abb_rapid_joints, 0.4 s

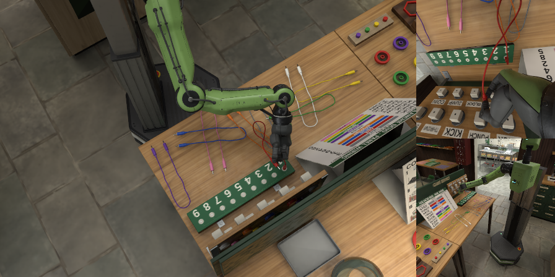R joints 3 52 85 -94 -75, 337 -665 1038, -29 -96 -2, 16 -2 -99, 1, tips 18 35 107, 19 57 108, 7 45 62, -10 44 55. Torso joints 833. Base. Camera 136 -1114 2512, 0 36 -93, 99 -15 -6
MoveAbsJ [2.6,52.1,85.0,-94.5,-74.7], vmax, fine, tool0;
g_MoveTo 1.2;
Set_thumb [17.6,34.8,106.7];
Set_index [18.6,57.1,107.8];
Set_middle [6.8,44.9,62.3];
Set_ring [-10.0,43.8,55.0];
Set_torso [832.6];
Set_base [0.0,0.0,0.0];

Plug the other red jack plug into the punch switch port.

MoveAbsJ [6.3,53.6,75.7,-93.3,-84.8], vmax, fine, tool0;
g_MoveTo 0.0;
Set_thumb [18.6,44.8,101.7];
Set_index [20.4,47.4,102.4];
Set_ring [-10.0,43.9,55.0];
